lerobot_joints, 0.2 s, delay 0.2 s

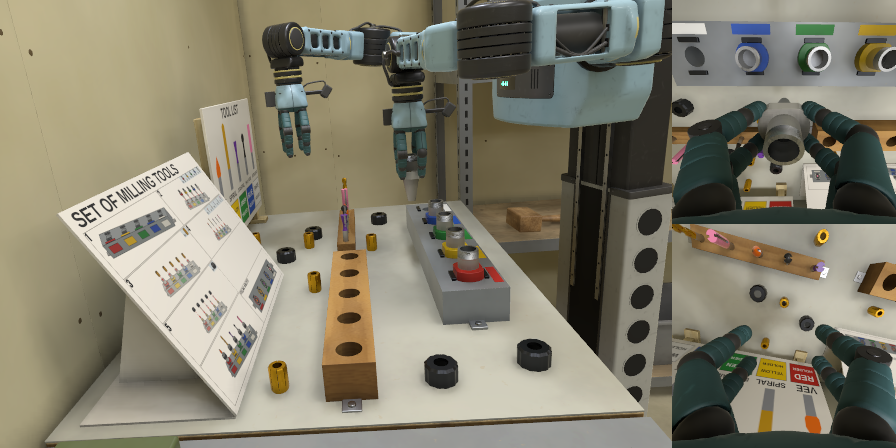R joints 98 30 -93 73 97 -93 -47, 562 -161 235, 0 0 -100, 0 100 0, 61, tips 19 -39 131, 19 38 132, -19 38 132, -19 -38 132. L joints 89 17 -89 111 89 -91 -10, 355 -13 184, 1 1 -100, 24 97 1, 32, tips 19 24 130, 19 -24 130, -19 -24 130, -19 24 130. Torso joints 717. Base. Camera 681 896 376, -17 -94 -29, -98 20 -9
{"right_j1.pos": 98.2, "right_j2.pos": 30.0, "right_j3.pos": -93.4, "right_j4.pos": 73.5, "right_j5.pos": 96.6, "right_j6.pos": -92.8, "right_j7.pos": -46.6, "right_grip.pos": 54, "right_thumb_x.pos": 18.6, "right_thumb_y.pos": -38.6, "right_thumb_z.pos": 131.2, "right_index_x.pos": 18.6, "right_index_y.pos": 38.2, "right_index_z.pos": 131.6, "right_middle_x.pos": -18.6, "right_middle_y.pos": 38.2, "right_middle_z.pos": 131.6, "right_ring_x.pos": -18.6, "right_ring_y.pos": -38.1, "right_ring_z.pos": 131.6, "left_j1.pos": 89.2, "left_j2.pos": 17.4, "left_j3.pos": -89.2, "left_j4.pos": 111.0, "left_j5.pos": 88.9, "left_j6.pos": -91.3, "left_j7.pos": -10.1, "left_grip.pos": 29, "left_thumb_x.pos": 19.2, "left_thumb_y.pos": 23.8, "left_thumb_z.pos": 129.6, "left_index_x.pos": 18.6, "left_index_y.pos": -24.3, "left_index_z.pos": 130.5, "left_middle_x.pos": -18.6, "left_middle_y.pos": -23.9, "left_middle_z.pos": 130.5, "left_ring_x.pos": -18.6, "left_ring_y.pos": 23.9, "left_ring_z.pos": 130.4, "t1.pos": 717.2, "forward.pos": 0.0, "left.pos": 0.0, "turn_left.pos": 0.0}

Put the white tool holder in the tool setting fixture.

{"right_j1.pos": 98.5, "right_j2.pos": 30.0, "right_j3.pos": -93.3, "right_j4.pos": 73.5, "right_j5.pos": 96.7, "right_j6.pos": -93.0, "right_j7.pos": -46.6, "right_grip.pos": 54, "right_thumb_x.pos": 18.6, "right_thumb_y.pos": -38.5, "right_thumb_z.pos": 130.3, "right_index_x.pos": 18.6, "right_index_y.pos": 38.5, "right_index_z.pos": 131.6, "right_middle_x.pos": -18.6, "right_middle_y.pos": 38.5, "right_middle_z.pos": 131.6, "right_ring_x.pos": -18.6, "right_ring_y.pos": -38.5, "right_ring_z.pos": 131.6, "left_j1.pos": 88.0, "left_j2.pos": -7.0, "left_j3.pos": -90.9, "left_j4.pos": 100.5, "left_j5.pos": 87.5, "left_j6.pos": -89.8, "left_j7.pos": 3.8, "left_grip.pos": 15, "left_thumb_x.pos": 18.3, "left_thumb_y.pos": -4.6, "left_thumb_z.pos": 116.9, "left_index_x.pos": 18.6, "left_index_y.pos": 18.5, "left_index_z.pos": 105.5, "left_middle_x.pos": -18.6, "left_middle_y.pos": 18.0, "left_middle_z.pos": 105.5, "left_ring_x.pos": -18.6, "left_ring_y.pos": -17.6, "left_ring_z.pos": 105.6, "t1.pos": 714.7, "forward.pos": 0.1, "left.pos": 0.1, "turn_left.pos": 0.0}
